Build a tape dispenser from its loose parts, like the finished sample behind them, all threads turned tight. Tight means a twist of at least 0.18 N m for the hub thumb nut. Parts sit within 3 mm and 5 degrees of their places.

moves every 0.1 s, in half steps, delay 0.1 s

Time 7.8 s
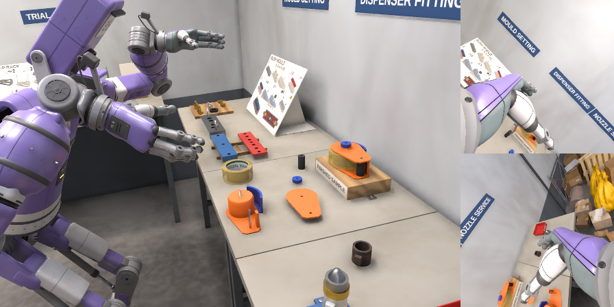C524 R471559414575529559549536420096t515488623i521606624m504606625r487607622e385585363 L479536533577517439438502422096t515512623i521394624m504394625r487393622e421577599

hold
R501500502502500501500
R504504509508496500500
R505506524518492501500e505508504
R507510542530488505500e508512502
R508512559544484507500e511510505
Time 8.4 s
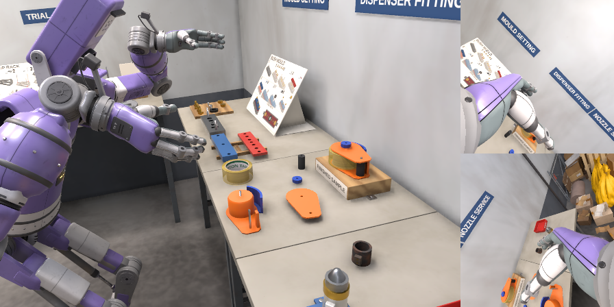C524 R471559416574526563550541424096t515488623i521606624m504606625r487607622e386586364 L479536533577517439438502422096t515512623i521394624m504394625r487393622e421577599

R510514574559478511500e516520509
R506510585570476516500e518524509
R501504596583474522500e521526513
R495498601595472532500e525530516
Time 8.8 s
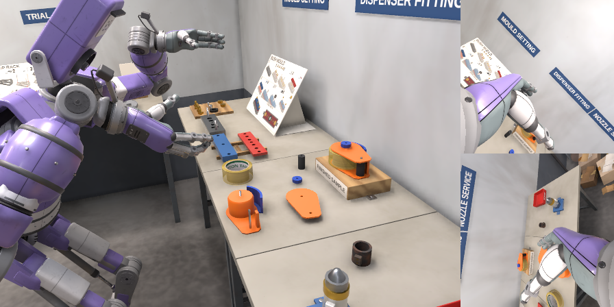C524 R472561431563503578554570454096t515488623i521606624m504606625r487607622e389590365 L479536533577517439438502422096t515512623i521394624m504394625r487393622e421577599

R491488602608470544500e527534516
R491478595615470557500e530534519
R491468589623468570500e533534524
R496464576626466583500e534536527
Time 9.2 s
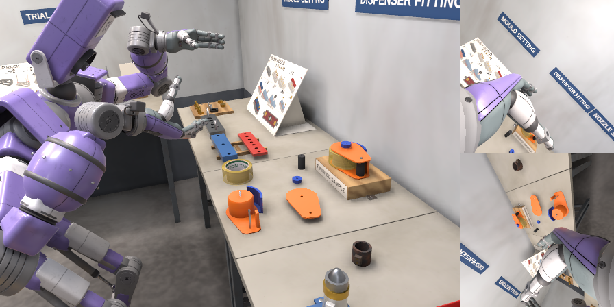C524 R470557452553461575530592526096t515488623i521606624m504606625r487607622e395596369 L479536533577517439438502422096t515512623i521394624m504394625r487393622e421577599

R504466564630464596500e537536530
R518470551629462607500e540536533
R532482541626458616500e541536537
R546498536621458621500
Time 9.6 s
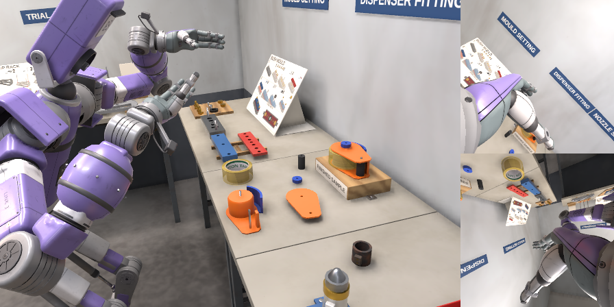C524 R472549464572447544469532589096t515488623i521606624m504606625r487607622e402603374 L479536533577517439438502422096t515512623i521394624m504394625r487393622e421577599

R559520534619458629500
R566544538614460629500
R569570543608464630500e539528545
R560592551596472626500e536516540
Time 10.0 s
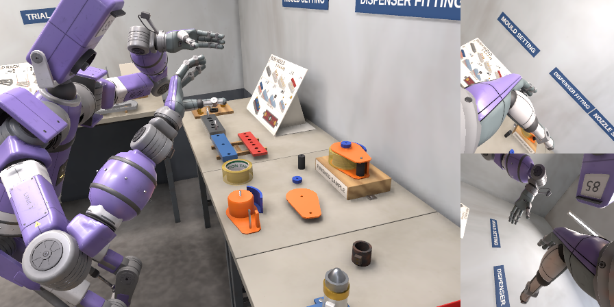C524 R484554472591490541466426558096t515488623i521606624m504606625r487607622e411609383 L479536533577517439438502422096t515512623i521394624m504394625r487393622e421577599

R551606554585480621500e535512537
R537622559576486618500e532514541
R524632559569494614500e531510538
R508628557556502602500e527506535
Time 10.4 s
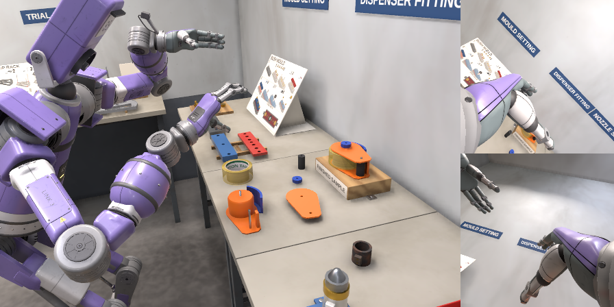C524 R494578484570533563542409500096t515488623i521606624m504606625r487607622e418613392 L479536533577517439438502422096t515512623i521394624m504394625r487393622e421577599

R496628551543508594500e526504533
R483620545533510585500e523504530
R477604535523512569500e520502525
R476586526517514557500e517500522
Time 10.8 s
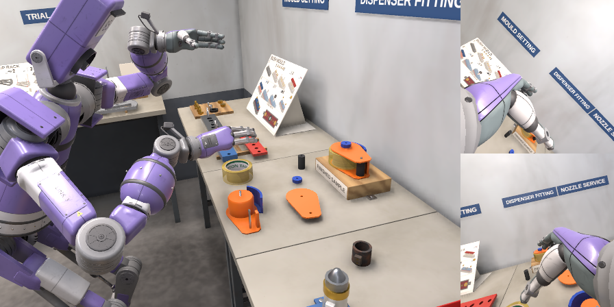C524 R493604495544549575588461474096t515488623i521606624m504606625r487607622e423614399 L479536533577517439438502422096t515512623i521394624m504394625r487393622e421577599

R475572520509512546500e515500519
R480552513505510533500e511500514
R485536508502506521500e508500509
R493514504501502511500e503498503
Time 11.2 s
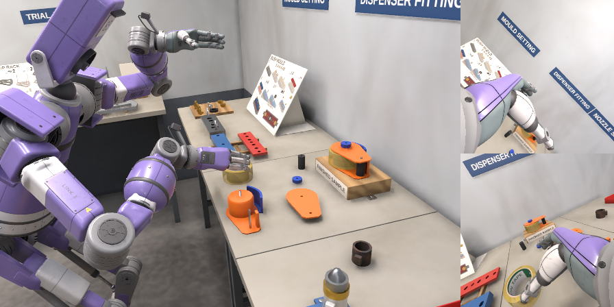C524 R487620500533555577593495464096t515488623i521606624m504606625r487607622e425615403 L479536533577517439438502422096t515512623i521394624m504394625r487393622e421577599

Re501498502
hold
hold
hold
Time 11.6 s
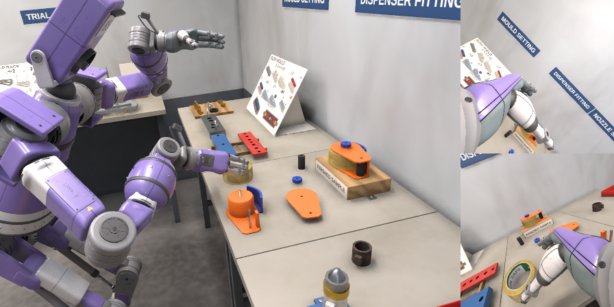C524 R486622500531557577593500463096t515488623i521606624m504606625r487607622e426615403 L479536533577517439438502422096t515512623i521394624m504394625r487393622e421577599

Rt500499500i500502500
Rt500493497i500508496m500504498r500502499
Rt500485492i500515492m500513493r500509495
Rt501480488i500520487m500516489r500517489
Rt499483487i500519485m500516488r500518487
Rt499490490m500511490r500512491
